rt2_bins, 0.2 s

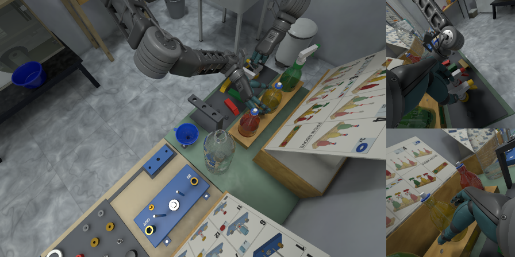R 589 -67 86, 82 45 -36, 48 -88 0, 95, tips 15 -8 124, 21 101 125, 4 101 125, -12 101 122. L 455 63 95, -1 0 -100, 1 100 0, 36, tips 15 -21 124, 24 -73 126, 6 -72 125, -10 -40 66. Base. Camera 692 -522 710, -34 24 -91, 73 68 -9

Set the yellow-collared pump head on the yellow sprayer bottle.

0 133 131 126 128 128 130 2 128 128 128 128 128 128 128 128 128 128 128 128 128 128 128 128 128 128 159 128 128 128 128 128 128 128 128 128 128 128 128 128 128 128
